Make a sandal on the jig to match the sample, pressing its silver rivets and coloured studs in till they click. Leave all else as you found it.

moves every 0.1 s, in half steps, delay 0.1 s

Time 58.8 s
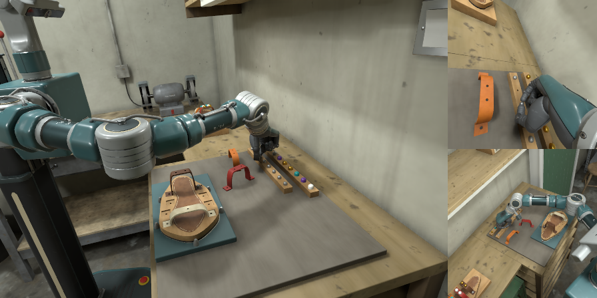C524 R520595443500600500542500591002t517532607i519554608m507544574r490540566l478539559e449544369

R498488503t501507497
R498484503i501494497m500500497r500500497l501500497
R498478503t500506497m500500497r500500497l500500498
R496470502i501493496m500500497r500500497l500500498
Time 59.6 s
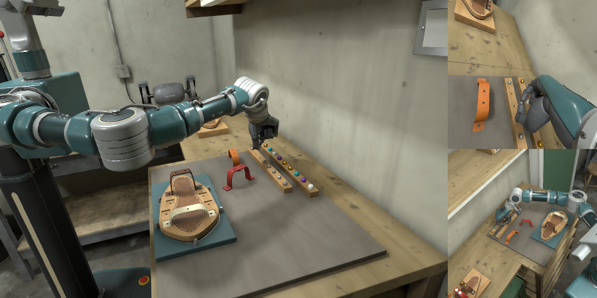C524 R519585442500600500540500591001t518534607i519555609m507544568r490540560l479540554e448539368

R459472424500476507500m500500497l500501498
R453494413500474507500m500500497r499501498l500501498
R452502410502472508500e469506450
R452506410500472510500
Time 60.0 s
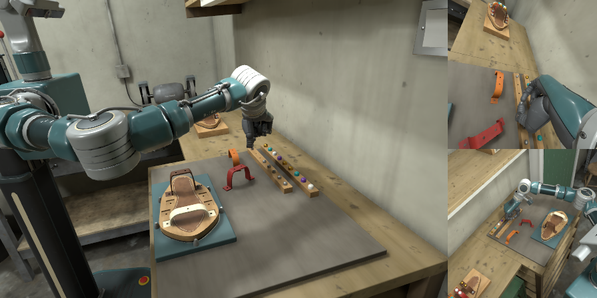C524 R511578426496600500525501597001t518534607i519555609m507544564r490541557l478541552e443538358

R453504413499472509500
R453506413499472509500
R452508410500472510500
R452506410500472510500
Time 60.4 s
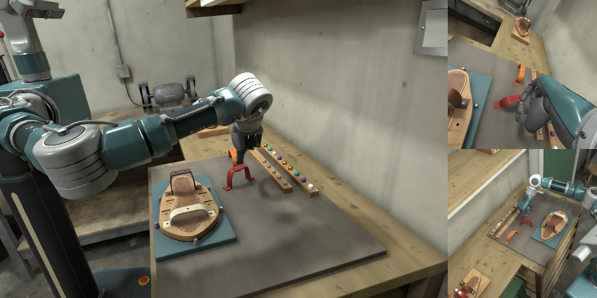C524 R501579406490599499504501600001t518534607i519555609m507544563r490542556l478542551e436540348

R452506410500472507500e471498471
R451506411500474507500
R453506413499476509500
R460512427500482507500
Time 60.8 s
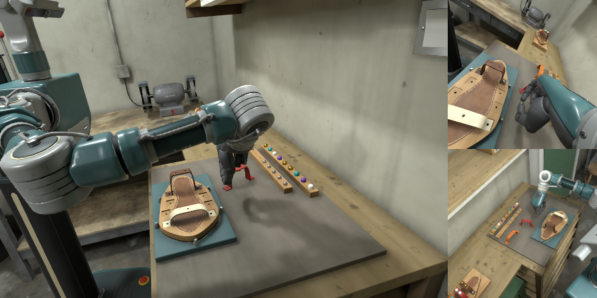C524 R491580386485599498484500599001t518534607i519555609m507544563r490542556l478542551e429540341

R469516445499490504500
R482522469
R492526490497498501500
R497518501
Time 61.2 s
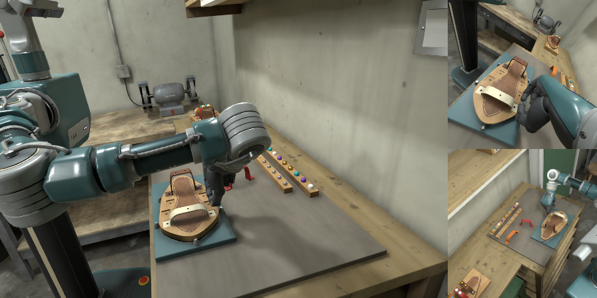C524 R484584373482598496475499597001t518534607i519555609m507544563r490542556l478542551e425542337

R498506503
hold
hold
R496500502
R495504504
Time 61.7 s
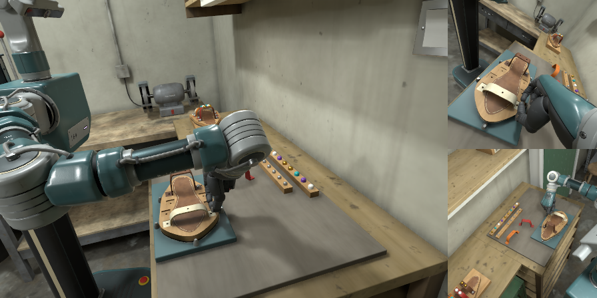C524 R484586373482598495475500597001t518534607i519555609m507544563r490542556l478542551e425543337

R495506504
R498506503
R499506502
R499508502
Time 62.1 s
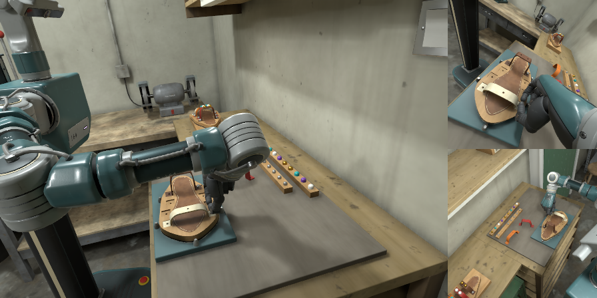C524 R484588373482598495475500597001t518534607i519555609m507544563r490542556l478542551e424543337

R499508502
R498506503
R496504502
R496502502
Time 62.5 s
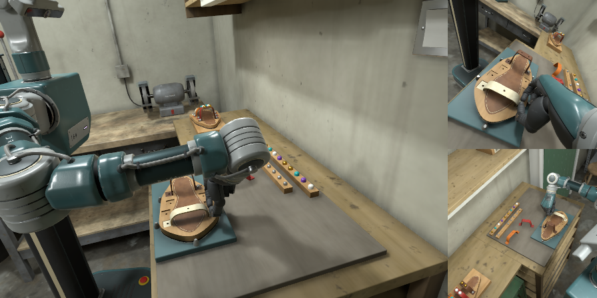C524 R484589373482598495475500597001t518534607i519555609m507544563r490542556l478542551e424544337

hold
hold
R496502502502500489500t500512493i503487491m500501501r500501501l501500501
R494504501506500480500t501522486i505479483m500500502e471500478
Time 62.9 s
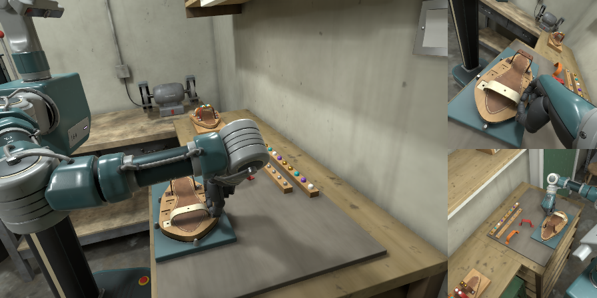C524 R484590373482598495475500597001t518534607i519555609m507544563r490542556l478542551e424544337

R493504500507500476500t504528479i507474476m500500501
R493506500507500476500r500500499
R494512501503500485500t505529479i507473476m500501499l500500499
R497520501r500501499
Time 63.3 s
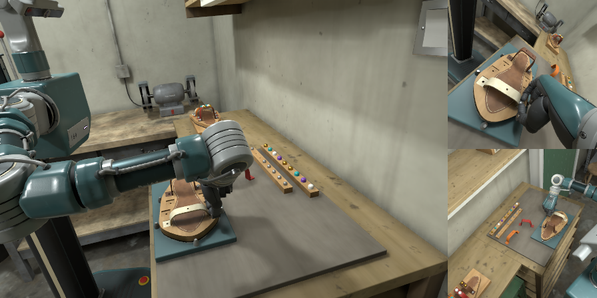C524 R484590373498600500475499597000t517534607i519555608m507544564r490542557l479542552e417544332

R497528501500500500500i507473475
R497534501t505529478i507473477m500500499
R496534499
hold
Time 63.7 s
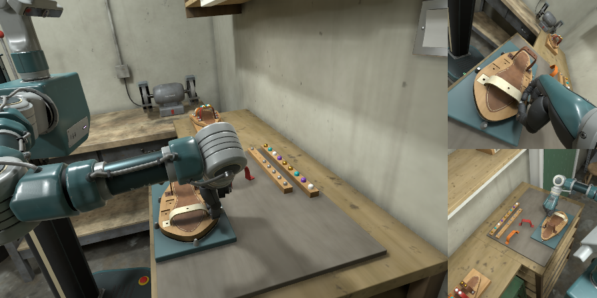C524 R484591373502600501475499597000t517535606i519556607m507545563r490543556l478542551e416545331

hold
R494518501t502516491i503484491
R494504501t500500501i500499500
R494498501t500499500i500501500
R494492501t500498500i500502500
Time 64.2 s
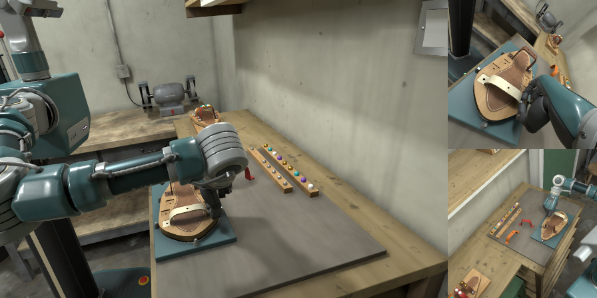C524 R484591373501600501475499597000t517535606i519556607m507545563r490543556l478542551e416545331

R496476502t500497500i500503500
R497458505t500496500i499504500m500500501
R500440510500508500500t500498500i499504500m500499504r500499502l500499502e503476499
R506432516500516500500m500498507r500498506l500499503
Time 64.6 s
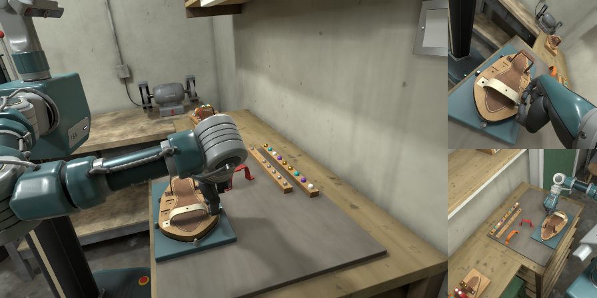C524 R484586373501600501475500597005t517532606i519559607m507545563r490543556l478542551e416544331

R512444525500526500500m499499507r500499504l501497504
R516466533500534500500m499500506r500497504l501499505
R520480535500536500500m500500504r500498504
R520488538500538500500l500500503
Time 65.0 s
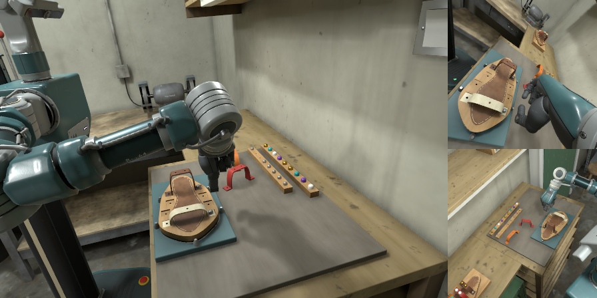C524 R487575378500600500493500600006t517531606i518562607m506543571r490541561l479539556e416540331

R522494539500538500500m500500502
R522498539501538498500r500501501l500500501
R522502539501538498500r500501501l500500501
R520504538500536500500r500501501e502496501
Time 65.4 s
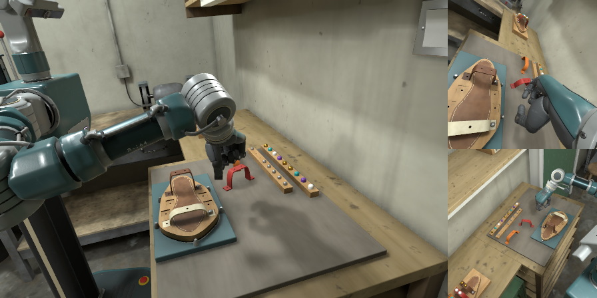C524 R492574386500600500522500598006t517531606i518562607m506543574r490540565l479539559e417539331

R520502538500536500500e503492502
R520500538501538498500e507494504
R521502541501538498500e510496507
R521502541500538500500
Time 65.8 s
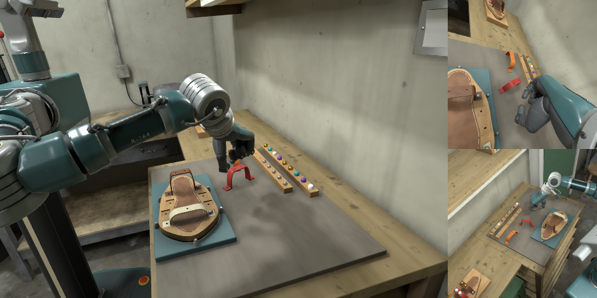C524 R497575394500600500548500588006t517531606i518562607m506543574r490540566l478539559e418538332

R520502538500538500500
R520500538500538500500
R520502538500538500500
R522502539500538500500
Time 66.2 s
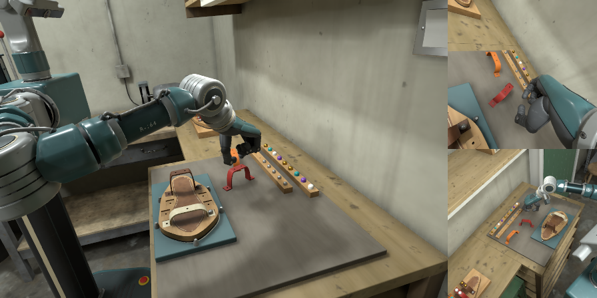C524 R502575402500600500571500570006t517531606i518562607m506543574r490540566l478539559e422536335

R522502539500538500500
R519502540500538500500
R519500540501538498500
R522502539501538498500e532490531
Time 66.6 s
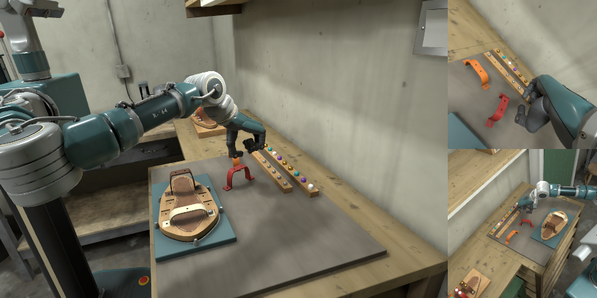C524 R507576410500600500588500547006t517531606i518562607m506543574r490540566l478539559e428535340

R522502539500538500500e538488540
R522500539498538499500e537490542
R520502538498538499500e536494544
R520502538500538500500e537492549
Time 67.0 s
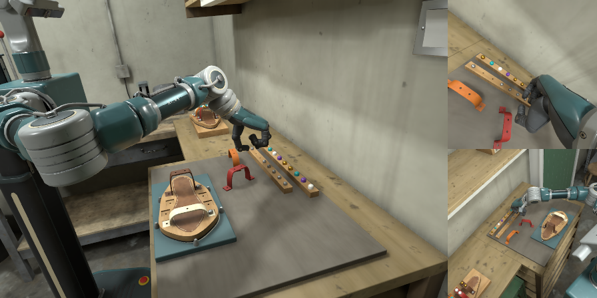C524 R512577418500600500598500521006t517531606i518562607m506543574r490540566l478539559e436533349

R520502538500538500500
R519504540500536500500
R520510538500536500500
R519518537500536500500
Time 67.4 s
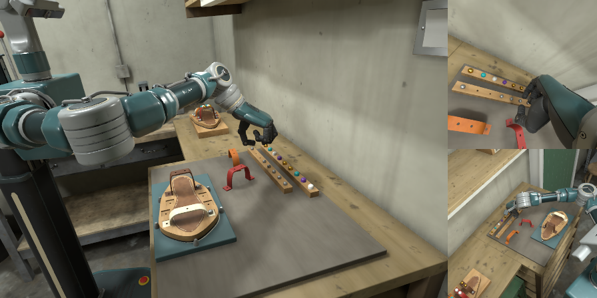C524 R517577426500600500600500492006t517531606i518562607m506543574r490540566l478539559e444531360

R518534534500534500500
R516546530498528499500
R509548518498516499500
R500540507
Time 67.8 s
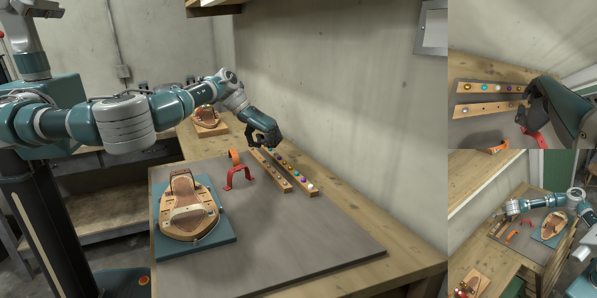C524 R522585433500600500595500468006t517531606i518562607m506543574r490540566l478539559e450534373

R497524501
hold
hold
hold
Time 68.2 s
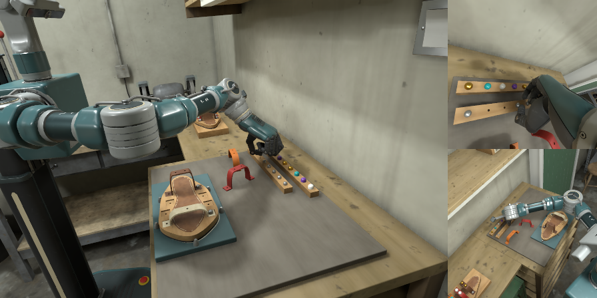C524 R522590434500600500594500466006t517531606i518562607m506543574r490540566l478539559e451537374

R499506502
R497512501
R497518501e500504500
R499518502
R499514502
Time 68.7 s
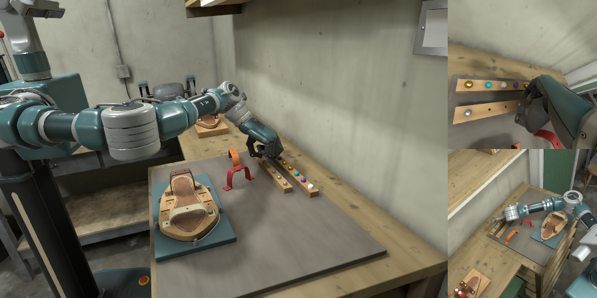C524 R522593434500600499594500466006t517531606i518562607m506543574r490540566l478539559e451538374

R497512501
hold
hold
hold
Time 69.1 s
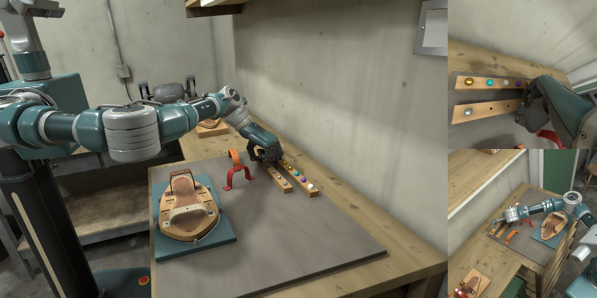C524 R522596434500600499594500466006t517531606i518562607m506543574r490540566l478539559e451539374

Rt501504500i501495500
hold
Ri500495500
Rt500498500i500495500
Ri500495500
